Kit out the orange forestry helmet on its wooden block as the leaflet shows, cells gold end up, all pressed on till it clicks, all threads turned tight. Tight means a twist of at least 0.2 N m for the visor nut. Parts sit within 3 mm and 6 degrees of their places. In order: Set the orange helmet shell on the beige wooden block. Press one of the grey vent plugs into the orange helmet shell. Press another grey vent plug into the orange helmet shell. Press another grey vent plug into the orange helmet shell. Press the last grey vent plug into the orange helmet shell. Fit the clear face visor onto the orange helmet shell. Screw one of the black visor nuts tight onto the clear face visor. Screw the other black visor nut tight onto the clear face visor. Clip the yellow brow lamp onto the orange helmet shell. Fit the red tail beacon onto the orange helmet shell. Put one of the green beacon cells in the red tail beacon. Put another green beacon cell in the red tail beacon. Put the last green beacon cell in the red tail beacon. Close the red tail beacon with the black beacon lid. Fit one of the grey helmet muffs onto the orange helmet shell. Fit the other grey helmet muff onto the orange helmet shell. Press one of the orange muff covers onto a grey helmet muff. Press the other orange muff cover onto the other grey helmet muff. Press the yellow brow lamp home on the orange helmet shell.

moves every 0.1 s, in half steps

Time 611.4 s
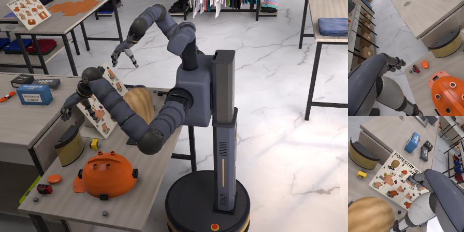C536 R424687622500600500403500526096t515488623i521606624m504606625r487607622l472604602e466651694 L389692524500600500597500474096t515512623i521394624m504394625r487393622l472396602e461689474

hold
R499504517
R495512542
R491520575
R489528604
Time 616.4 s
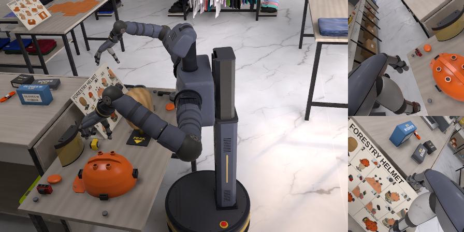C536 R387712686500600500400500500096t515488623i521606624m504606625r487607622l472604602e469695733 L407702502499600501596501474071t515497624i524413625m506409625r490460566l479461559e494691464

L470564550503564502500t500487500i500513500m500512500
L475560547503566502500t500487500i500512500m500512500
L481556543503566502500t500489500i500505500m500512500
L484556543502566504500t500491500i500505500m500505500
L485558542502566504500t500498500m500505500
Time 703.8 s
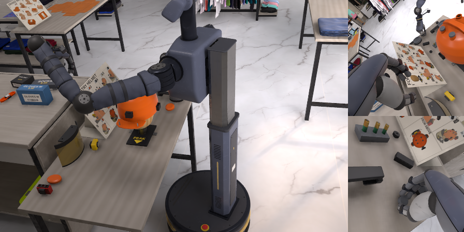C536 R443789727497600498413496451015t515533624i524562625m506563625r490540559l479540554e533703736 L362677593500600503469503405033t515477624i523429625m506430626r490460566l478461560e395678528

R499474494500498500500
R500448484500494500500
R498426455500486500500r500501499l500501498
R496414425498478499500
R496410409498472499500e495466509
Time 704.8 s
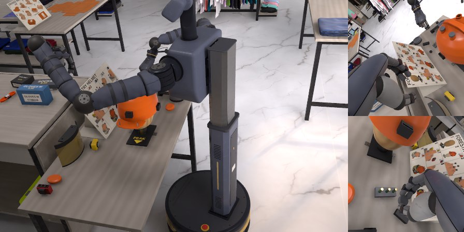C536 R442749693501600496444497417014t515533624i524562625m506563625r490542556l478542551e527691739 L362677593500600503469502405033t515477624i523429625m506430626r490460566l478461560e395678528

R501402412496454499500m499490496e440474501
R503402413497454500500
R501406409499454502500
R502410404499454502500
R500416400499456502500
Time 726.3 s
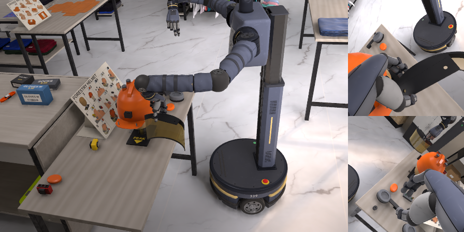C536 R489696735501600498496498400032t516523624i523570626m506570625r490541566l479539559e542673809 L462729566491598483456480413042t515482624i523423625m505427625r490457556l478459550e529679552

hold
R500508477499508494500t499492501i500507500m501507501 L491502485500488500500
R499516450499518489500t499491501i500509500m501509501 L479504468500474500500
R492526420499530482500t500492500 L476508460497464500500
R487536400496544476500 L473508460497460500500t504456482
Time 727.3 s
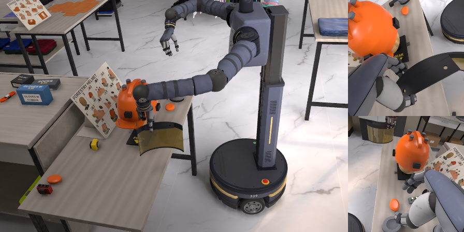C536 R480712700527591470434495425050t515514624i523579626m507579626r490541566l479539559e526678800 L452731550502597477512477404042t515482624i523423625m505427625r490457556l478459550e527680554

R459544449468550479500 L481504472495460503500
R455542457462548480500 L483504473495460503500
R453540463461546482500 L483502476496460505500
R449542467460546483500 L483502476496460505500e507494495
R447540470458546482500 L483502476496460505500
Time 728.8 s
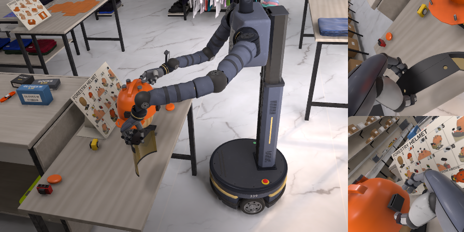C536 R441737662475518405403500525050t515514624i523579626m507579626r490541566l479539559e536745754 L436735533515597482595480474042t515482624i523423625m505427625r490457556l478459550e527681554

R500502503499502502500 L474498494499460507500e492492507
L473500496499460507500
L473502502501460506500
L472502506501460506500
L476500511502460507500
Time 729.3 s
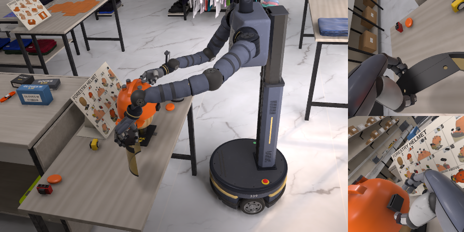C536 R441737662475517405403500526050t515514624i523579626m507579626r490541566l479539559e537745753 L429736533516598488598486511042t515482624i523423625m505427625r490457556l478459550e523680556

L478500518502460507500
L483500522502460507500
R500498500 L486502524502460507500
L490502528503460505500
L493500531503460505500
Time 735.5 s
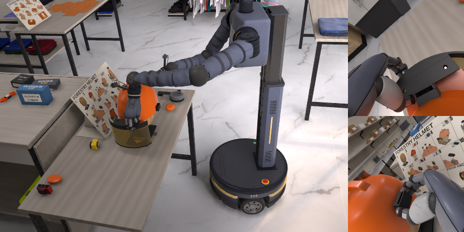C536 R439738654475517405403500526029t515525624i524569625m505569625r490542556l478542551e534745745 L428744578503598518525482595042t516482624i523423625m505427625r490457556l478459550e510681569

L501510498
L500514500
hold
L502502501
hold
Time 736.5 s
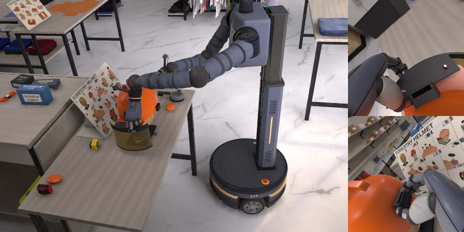C536 R439738654475517405403500526029t515525624i524569625m505569625r490542556l478542551e534745745 L428748578503598518526482595043t516483624i523422625m505427625r490457556l478459550e510683569

Lt500502500i500498500m500498500
Lt500502500i500497500m500497500
Lt500503500i500496500m500496500
Lt500507500i500493500m500493500r500500503l501502502
L500500500t500505500i500496500r500501504l500502505
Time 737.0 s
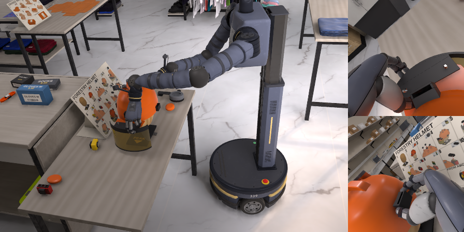C536 R439738654475517405403500526029t516525624i524569625m505569625r490542556l478542551e534745745 L428748578503598518526482595057t515489624i523415625m505420626r490457557l479460552e510683569

Lt500502500i501500500m501496500r500502507l500501504
Li501503500r500501504l500501506
Lr499499503
Lt500499500r500500502l501500504
Rt504543480i496476492r500501500 Lr500500502
L500500500
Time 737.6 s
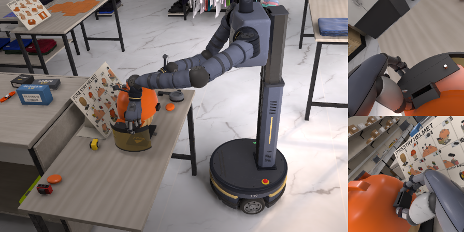C536 R439738654475517405403500526029t515525624i523569625m505569625r490543556l478542551e534745745 L428748577503598518526482595057t515489624i524417625m506417626r490459564l479461559e510683569

L500500497r500501501
Lr500501501
L498498496
L499486494r500500501
L499470494
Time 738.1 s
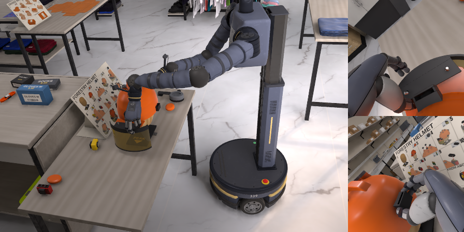C536 R439738654475517405403500526029t515525624i522569625m505569625r490543556l478542551e534745745 L428746576503598518526482595057t515489624i524417625m506417626r490460566l479461560e510682569

L499464494
L498466496
L500478497
hold
hold
hold
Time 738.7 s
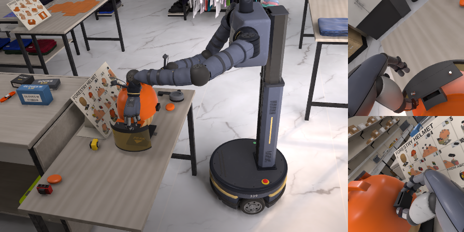C536 R439738654475517405403500526029t515525624i522569625m505569625r490543556l478542551e534745745 L428741575503598518526482595057t515489624i524417625m506417626r490459566l479461560e511680568

Rt502524493i499488497m501488496 L522490502t500495500i500505500m500505500
Rt501500500i500499500m500499500 L548478500500502500500e538480459
Rt500499500i500501500m500501500 L580464500500512500500t499495500i500505500m500505500
Rt500498500i500503500m499503500 L603458505497524500500t499496500i500505500m500505500
Rt499498500i500504500m499504500 L612468523497532500500t499500500i500501500m500501500
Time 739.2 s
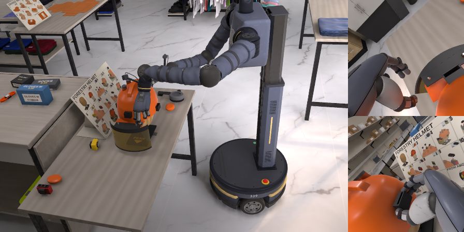C536 R439738654475517405403500526034t515522625i522571626m505571625r490543556l478542551e534746745 L444734576504599516534484592045t515484624i524424626m506424626r490459566l479461560e524676556

Rt499492500i500508500m500508500r500499502l500499501 L608484545497538500500t501489498i499506499m500506498r500500499l500500499
Rt500491500i500509500m501509500r500500504l501497503 L596506569497542500500t500498500i500501500m500501500r500501500l500501500
R501498506t500494500i501505500r500499504l500499504 L584524587497544500500t501491499i499505499m500505499r500500499l500500499e532500482
R504494524l500499503 L571538597497548500500t500503501i500498501m500498501r500500501l500500501
R511490544504500498500m501499500r500497504l500499505 L560544601497550500500i500499500
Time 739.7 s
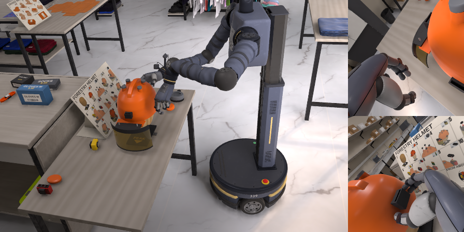C536 R439738656475517405403500526052t515513625i523580626m506581625r490542560l478540554e534745747 L469736594507599511568488573034t515476624i523428625m506428625r490460565l479461559e537676548

R515486555519500495500t500501500r500498504 L552550605496552502500
R514480550533498491500r500499504l501500504 L544550609498554503500i500499500
R503486515532498489500r500500502l501500502 L537548611498556503500e455522528
R491494480522500492500r500500502 L531546612499556504500e447524537
R490500474511500496500 L525544612499558504500e442526543
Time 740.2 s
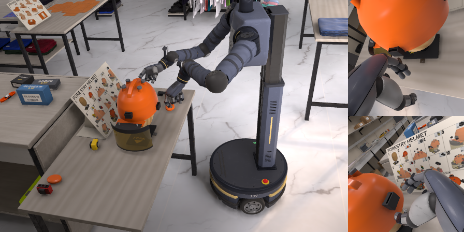C536 R441735663477539411403501526050t515514625i523580626m507579625r490540565l479539560e528739757 L480749624507600503595492530040t515480625i524425626m506425626r490460566l479461560e526683554

L519542615499558504500e439530551
L515538619501558506500e441532558
L512536622502558507500e443530565
L509538620502556507500e445528569
L505536616501554506500e447524573
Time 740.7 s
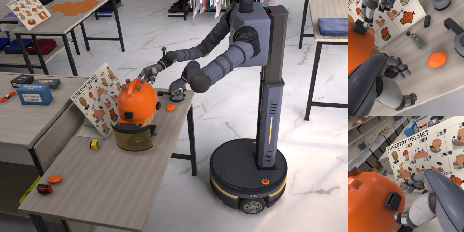C536 R441736662477540411403501526050t515514625i523580626m507579625r490540566l479539560e527738756 L485760656503600500597497476040t515480625i524425626m506425626r490460566l479461560e510691571

L500534618503554505500e453522575
L498532618503552505500e458520579
L496532620503548505500e460516586
L496532620503546505500
L495532619505544504500
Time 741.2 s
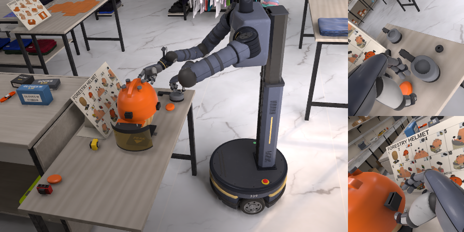C536 R441736662477540411403501526050t515514625i523580626m507579625r490540566l479539560e527738756 L485769686499600501578501437040t515480625i524425626m506425626r490460566l479461560e498696595

L493532617503540502500e477512597
L492528609503532502500e482506596
L494524597503526502500e490506587
L495520573504518501500e496508566
L496516550504512501500
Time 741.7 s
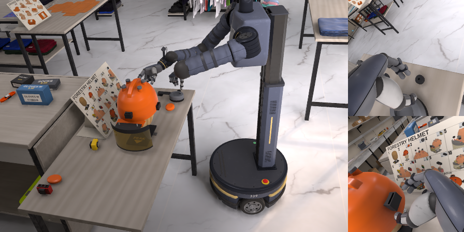C536 R441736662477540411403501526050t515514625i523580626m507579625r490540566l479539560e527738756 L484777715498600503553504415040t515480625i524425626m506425626r490460566l479461560e494698619

L496520530502506501500
L496524517500502500500
L497516508
L499506502
L500500500502500501500
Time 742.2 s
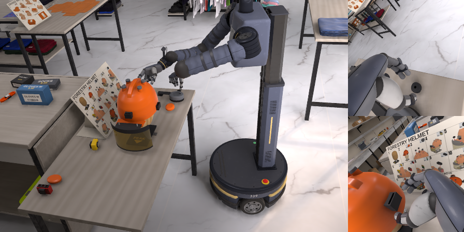C536 R441736662477540411403501526050t515514625i523580626m507579625r490540566l479539560e527738756 L483781721498600504549505413040t515480625i524425626m506425626r490460566l479461560e495701624

hold
hold
L500518500
L500534500
L500540500
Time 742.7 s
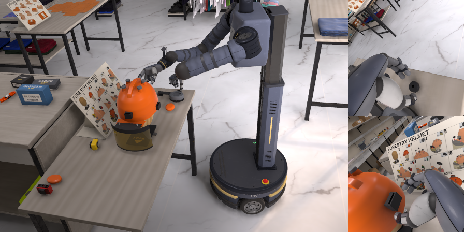C536 R441736662477540411403501526050t515514625i523580626m507579625r490540566l479539560e527738756 L483785721497600505549505413040t515480625i524425626m506425626r490460566l479461560e496704625

L499534502500500500500
L502522501
hold
hold
Lt500495500i500505500m500505500
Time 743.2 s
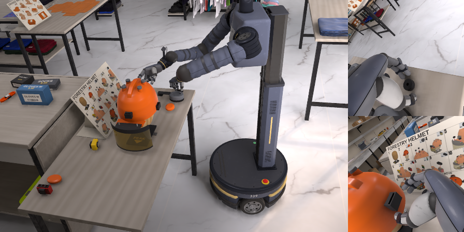C536 R441736662477540411403501526050t515514625i523580626m507579625r490540566l479539560e527738756 L483790721497600505549505413040t515480625i524425626m506425626r490460566l479461560e497707626

Lt500494500
Li500506500m500506500
Lt500495500i500506500m500506500
Lt500495500i500506500m500506500
Li500506500m500506500
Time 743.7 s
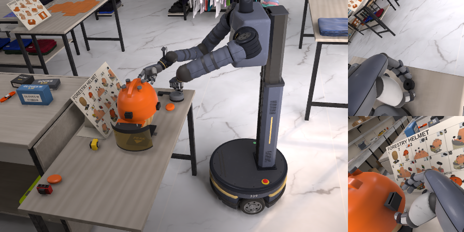C536 R441736662477540411403501526050t515514625i523580626m507579625r490540566l479539560e527738756 L483790721497600505549505413022t515472625i524435626m506435626r490460566l479461560e497707626

Lt500495500i500506500m500506500
Lt500500499i500501500m500503500
Lt500491498i499504499m500503498r500500499l500500499
Lt501483495i499507497m500506496r500500497l501500497
Lt502477492i498510496m499509495
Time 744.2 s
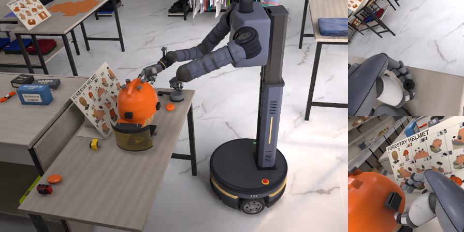C536 R441736662477540411403501526050t515514625i523580626m507579625r490540566l479539560e527738756 L483790721497600505549505413019t515471624i524437626m506437625r490460565l479461559e497707626

Lt502478493r500500497l501500497
Li498511496m499510496r500500497l501500497
Lr500500497
Lr500500497l500500498
R502498504 L500494500r500500497l500500498
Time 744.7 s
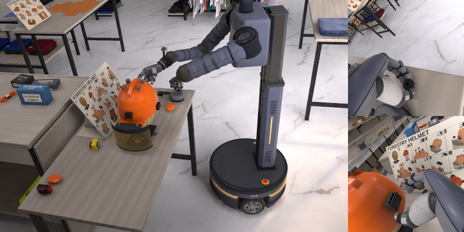C536 R441736662477540411403501526050t515514625i523580626m507579625r490540566l479539560e527738756 L483790721497600505549505413018t515470624i523437625m505438625r490460561l479461555e497707626

R511496522506496499500 L500474500e491478498
R522492543513490500500 L499448494500498500500r500499497l500499498e486462489
R536484570524482502500 L498424473501492498500e483452461
R547480591535474505500 L497408446501484498500e484446433
R554476599543468507500 L494414418500480500500r499499499l500499499e493450413
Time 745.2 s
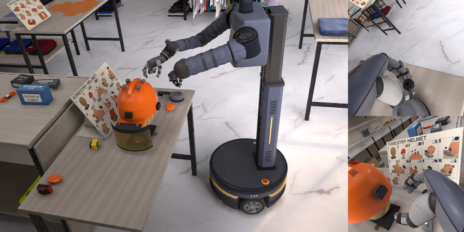C536 R450733679489558419401495510050t515514625i523580626m507579625r490540566l479539560e527728775 L483772713497600506556506418017t515470624i523437625m505438625r491459557l479460552e494697617

R555476601547464509500 L493428400501478498500e504456398
R557478599545464511500 L493442387501476498500e515464392
R555482595540468511500 L494450383500474497500t501479493r500498499l500499499e525466389
R546484577528478510500 L494458380500472497500e536472391
R532488556518486507500 L492464379501470498500e546476394
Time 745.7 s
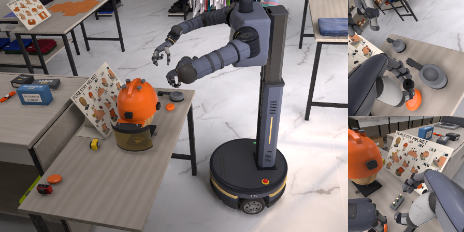C536 R464729704500582442402487482050t515514625i523580626m507579625r490540566l479539560e535704800 L480757683497600506574506434017t515470624i523437625m505438625r490457556l478458551e499688588

R516494528 L492468379502468497500e554474397
R505498507 L492470376501468496500
L492470376500468497500
L490470377500466497500
L491470380498466499500e580470423
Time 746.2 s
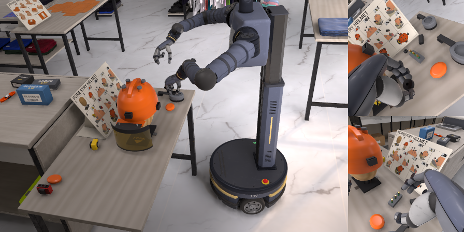C536 R465728706501583444403487480050t515514625i523580626m507579625r490540566l479539560e537701802 L478749649497600507591506460017t515470624i523437625m505438625r490457556l478458551e517682562

L491468380498466499500
L491468380498466499500
L489468379497466498500
L488466380496466499500
L484462382497466500500
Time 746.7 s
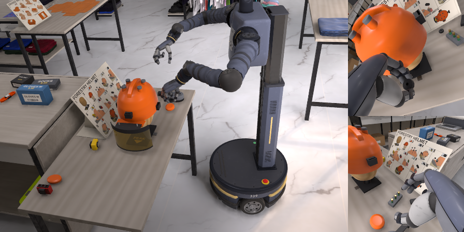C536 R465728706501583444403487480050t515514625i523580626m507579625r490540566l479539560e537701802 L475740616496600504599505491017t515470624i523437625m505438625r490457556l478458551e541676546

L468462390497468500500
L451464397497470500500
Re500500500 L429468410497472500500e497484500
L409472422496472502500
L396474435496474502500
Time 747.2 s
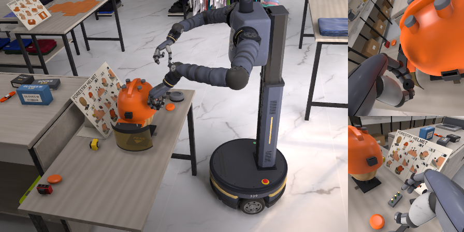C536 R465728706500583444403487480050t515514625i523580626m507579625r490540566l479539560e537701802 L456731591494600500598506518017t515470624i523437625m505438625r490457556l478458551e547673543

L391482444497476500500
L389496450497480500500
L395512455498482503500e430494536
L431532471498488503500e450504527
L467542487499494502500e472514516
